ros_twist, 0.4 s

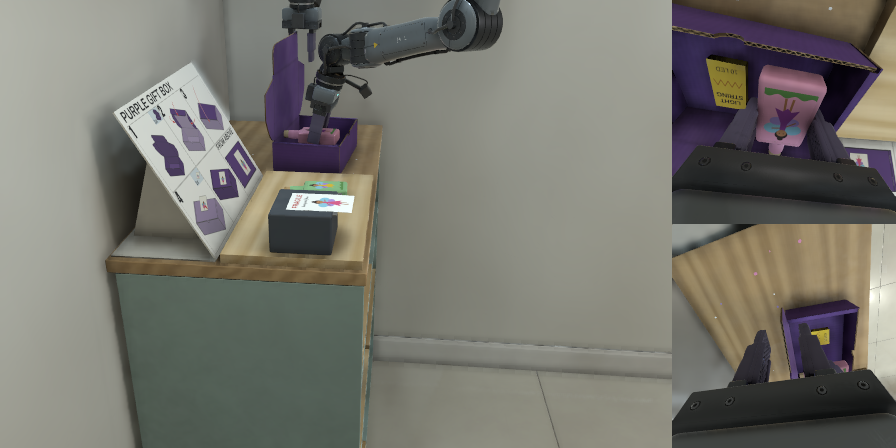R 601 -64 225, 0 0 -100, -98 -21 0, 36. L 469 128 81, 23 6 -97, -21 98 1, 57. Base. Camera -179 1496 542, 36 -83 -42, -92 -40 1

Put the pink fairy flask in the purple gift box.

right_twist: {linear: {x: 0.000, y: 0.000, z: 0.000}, angular: {x: 0.00, y: 0.00, z: 0.00}}
right_gripper: {position: 0.036}
left_twist: {linear: {x: 0.000, y: 0.001, z: -0.134}, angular: {x: 0.00, y: -0.01, z: -0.02}}
left_gripper: {position: 0.071}
cmd_vel: {linear: {x: 0.000, y: 0.000}, angular: {z: 0.000}}
